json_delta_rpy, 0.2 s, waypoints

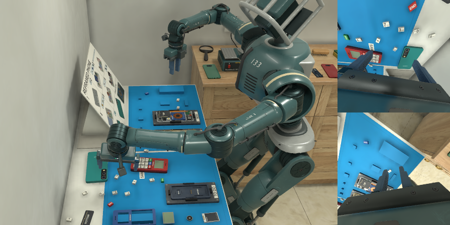R 367 -337 131, 0 0 -100, -71 -71 0, 30. L 619 261 88, 5 -37 -93, 99 -6 8, 110. Base. Camera 556 1292 1032, -8 -82 -57, -100 8 3

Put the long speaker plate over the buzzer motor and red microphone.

{"right": {"position": {"x": -0.1, "y": -0.1, "z": -0.2}, "rotation": {"roll": 0.0, "pitch": 0.1, "yaw": -0.9}}, "left": {"position": {"x": 5.2, "y": 40.1, "z": 16.2}, "rotation": {"roll": 16.0, "pitch": 1.6, "yaw": -5.3}}, "base": {"forward": 0.2, "left": 0.3, "turn_left": 0.0}}
